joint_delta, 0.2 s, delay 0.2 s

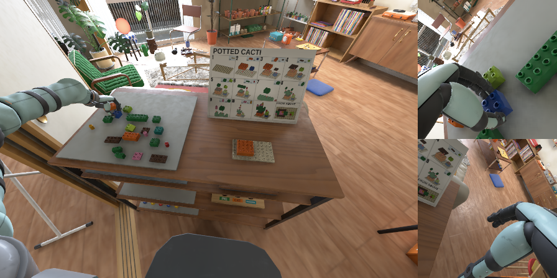R joints 143 98 -103 107 -123 113 -158, 449 -367 374, -8 3 -100, 90 -42 -8, 81, tips 13 -10 103, 18 89 104, 3 90 105. L joints 75 75 -86 54 128 -41 -6, 624 522 41, 0 0 -100, -100 5 0, 27, tips 13 -18 104, 20 -57 105, 5 -58 105. Torso joints 227. Base. Head 7 43. Camera 150 11 495, 62 9 -78, 12 -99 -2

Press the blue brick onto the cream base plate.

R498500500500501498501500t500500500 L584558439653386508674484t503476492i499514496m499512495 E500500
